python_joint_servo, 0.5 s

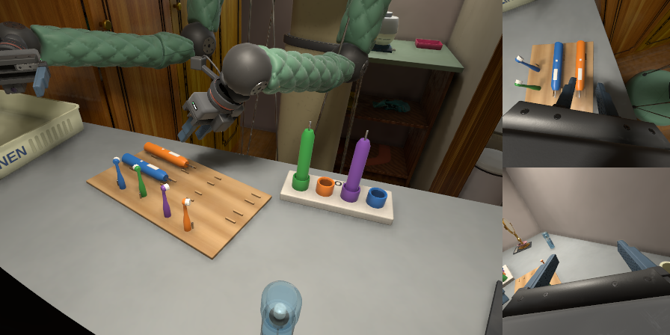R joints 13 3 6 90 78 -66 107, 838 -164 217, 55 83 -13, 83 -55 0, 110. L joints -5 -7 -5 110 30 -94 85, 581 19 86, 11 -61 -78, -96 15 -25, 37. Torso joints 945. Camera 1000 456 419, -68 -45 -58, -57 82 3
right.servo_j([0.223, 0.061, 0.105, 1.564, 1.354, -1.143, 1.873])
right.gripper.move(0.110)
left.servo_j([-0.087, -0.126, -0.085, 1.916, 0.517, -1.639, 1.484])
left.gripper.move(0.037)
torso.move(0.945)

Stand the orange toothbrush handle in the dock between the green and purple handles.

left.servo_j([-0.060, -0.126, -0.075, 1.785, 0.698, -1.540, 1.615])
